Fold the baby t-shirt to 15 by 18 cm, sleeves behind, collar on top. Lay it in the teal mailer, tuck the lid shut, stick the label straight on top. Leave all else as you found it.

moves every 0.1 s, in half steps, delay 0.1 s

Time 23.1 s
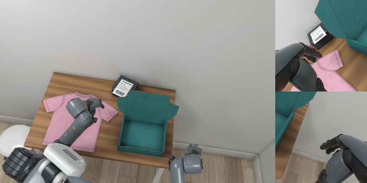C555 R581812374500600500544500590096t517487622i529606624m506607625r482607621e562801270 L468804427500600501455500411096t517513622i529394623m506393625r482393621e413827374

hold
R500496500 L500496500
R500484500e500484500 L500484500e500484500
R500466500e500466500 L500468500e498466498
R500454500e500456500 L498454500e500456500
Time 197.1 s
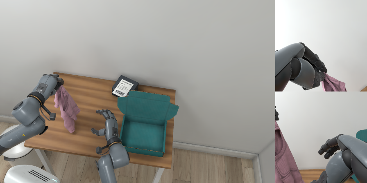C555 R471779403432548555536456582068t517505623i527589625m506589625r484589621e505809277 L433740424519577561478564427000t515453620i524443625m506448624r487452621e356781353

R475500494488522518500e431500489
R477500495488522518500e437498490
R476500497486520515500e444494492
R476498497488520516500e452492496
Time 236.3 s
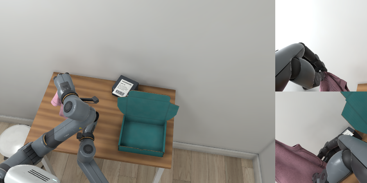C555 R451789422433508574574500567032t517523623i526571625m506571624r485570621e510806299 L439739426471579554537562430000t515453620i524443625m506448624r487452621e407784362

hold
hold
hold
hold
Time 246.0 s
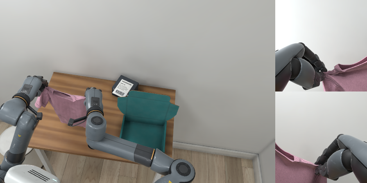C555 R463749416476579557507443582000t516539624i524550625m506551626r487547621e555743331 L417742422512581558482559421000t515453620i524444625m506447624r487452621e383798345

R490476498501500484500 L490502498500508498500
R490478498501500486500 L490502498500508500500
R492484498500500490500 L492500498500506500500
R496490499501500494500 L496498499500504500500
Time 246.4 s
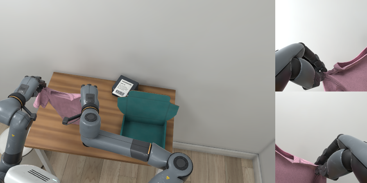C555 R461743416487581558499442581000t516539624i524550625m506551626r487547621e551736335 L414743422517581556476559423000t515453620i524444625m506447624r487452621e381799343

hold
hold
L500500500
hold
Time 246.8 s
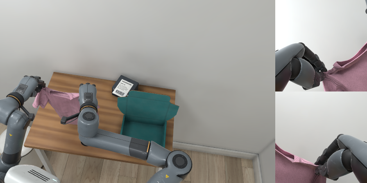C555 R461743416489581558498441581000t516539624i524550625m506551626r487547621e551736336 L414743421517581556476559423000t515453620i524444625m506447624r487452621e381799343

hold
hold
hold
hold
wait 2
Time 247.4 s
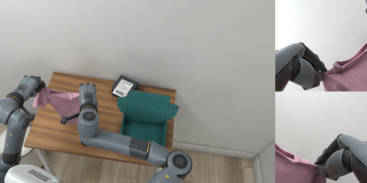C555 R461743416489581558498441581000t516539624i524550625m506551626r487547621e551736336 L414743422517581556476559423000t515453620i524444625m506447624r487452621e381799343

hold
hold
hold
hold
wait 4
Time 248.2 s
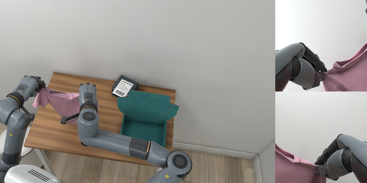C555 R461743416489581558498441581000t516539624i524550625m506551626r487547621e551736336 L414743422517581556476559423000t515453620i524444625m506447624r487452621e381799343

hold
hold
hold
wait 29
B496500500
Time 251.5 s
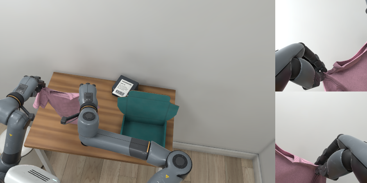C555 R461743416489581558498441581000t516539624i524550625m506551626r487547621e551736336 L414743422517581556476559423000t515453620i524444625m506447624r487452621e381799343

B486500500
B471500500
B458500499
B449500499
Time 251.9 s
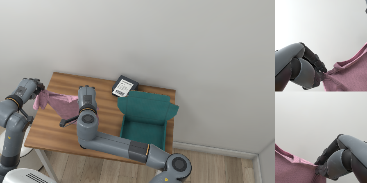C555 R459744409488581558499442581000t516539624i524550625m506551626r487547621e548736324 L412744415517581556476558422000t515453620i524444625m506447624r487452621e378799332

B444500499
B443500499
B447500499
B456500500
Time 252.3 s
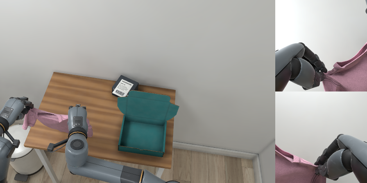C555 R453743383489581558499441581000t516539624i524550625m506551626r487547621e542736300 L406743389517581556475559423000t514453620i524444625m506447624r487452621e372799308

B468500500
B483500500
hold
hold
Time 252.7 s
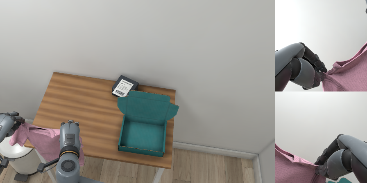C555 R450742371489580559499441581000t516539624i524550625m506551626r487547621e540736292 L403742377518581557476559423000t514453620i524444625m506447624r487452621e370799299

hold
hold
hold
hold
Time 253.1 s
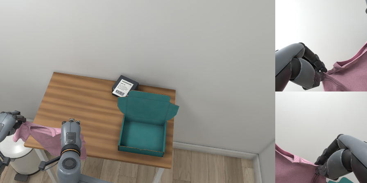C555 R450743372489581558499441581000t516539624i524550625m506551626r487547621e540736292 L403743378518581556475559423000t515453620i524444625m506447624r487452621e370799300

hold
hold
hold
hold
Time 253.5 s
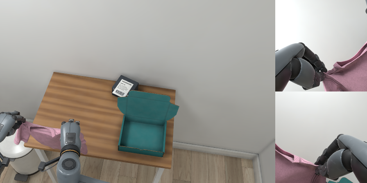C555 R450743373489581558499441581000t516539624i524550625m506551626r487547621e540736292 L403743379517581556475559423000t515453620i524444625m506447624r487452621e370799300

R502510498 L502510498
R503524503498500498500 L504522501498500500500
R505532503497500497500 L505532503496500501500
R505536503497500497500 L505536503
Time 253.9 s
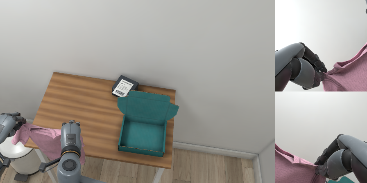C555 R451746373490581557498442581000t516539624i524550625m506551626r487547621e540738291 L404746378517581555476558422000t515453620i524444625m506447624r487452621e370801296

R507540504497500497500 L505540503498500502500
R507542504497498497500 L507542504496500501500
R507544504497498497500e506510493 L508544502496500501500
R507546504497500495500 L507548504496500501500
